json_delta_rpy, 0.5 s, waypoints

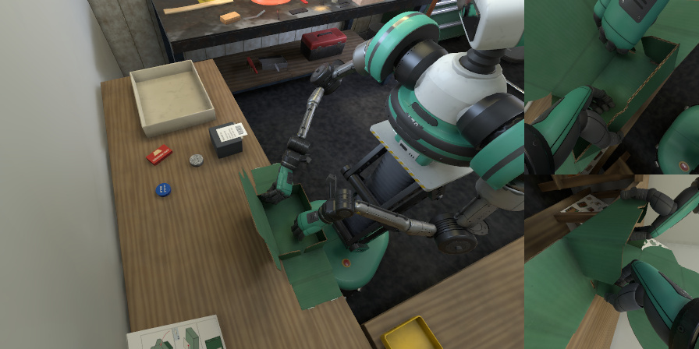R 465 -111 41, 72 -15 -68, 12 99 -10, 0, tips 15 40 124, 20 52 124, 5 51 125, -12 50 121, -27 49 109. L 373 46 24, -21 7 -97, -91 36 23, 49, tips 14 -14 124, 22 -77 125, 4 -79 125, -13 -80 121, -27 -82 109. Base. Camera 686 294 867, -24 -51 -83, -92 40 3

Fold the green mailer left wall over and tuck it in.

{"right": {"position": {"x": -5.3, "y": 1.1, "z": -19.7}, "rotation": {"roll": -1.5, "pitch": -9.3, "yaw": 1.0}, "thumb": {"thumb_x": 3.9, "thumb_y": 28.8, "thumb_z": -13.8}, "index": {"index_x": -0.4, "index_y": -13.5, "index_z": -6.5}, "middle": {"middle_x": 0.3, "middle_y": -8.1, "middle_z": -4.0}, "ring": {"ring_x": 0.3, "ring_y": -2.0, "ring_z": -1.2}, "little": {"little_x": 0.3, "little_y": -0.2, "little_z": -0.1}}, "left": {"position": {"x": -5.7, "y": 3.8, "z": -16.9}, "rotation": {"roll": 1.9, "pitch": 2.6, "yaw": 0.1}, "grip": 0.56, "thumb": {"thumb_x": 0.4, "thumb_y": -1.8, "thumb_z": 0.0}, "index": {"index_x": 0.0, "index_y": -12.0, "index_z": 2.0}, "middle": {"middle_x": -0.1, "middle_y": -0.9, "middle_z": 0.3}, "ring": {"ring_x": 0.0, "ring_y": 0.4, "ring_z": 0.0}, "little": {"little_x": -0.1, "little_y": 0.6, "little_z": -0.1}}, "base": {"forward": -0.1, "left": -0.1, "turn_left": 0.0}}
